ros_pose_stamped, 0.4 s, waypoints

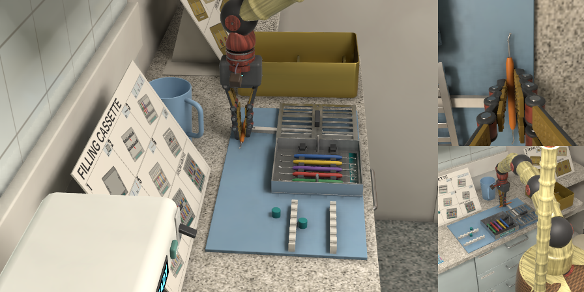R 718 -406 27, -1 0 -100, 97 -26 -1, 9. Camera 934 1060 884, -9 -85 -52, -99 13 -4
pose: {position: {x: 0.7181, y: -0.4055, z: 0.0271}, orientation: {x: -0.792, y: -0.610, z: 0.001, w: 0.003}}
gripper: {position: 0.0090}

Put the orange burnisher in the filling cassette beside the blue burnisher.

pose: {position: {x: 0.7209, y: -0.3940, z: 0.0275}, orientation: {x: -0.792, y: -0.610, z: 0.002, w: 0.003}}
gripper: {position: 0.0239}
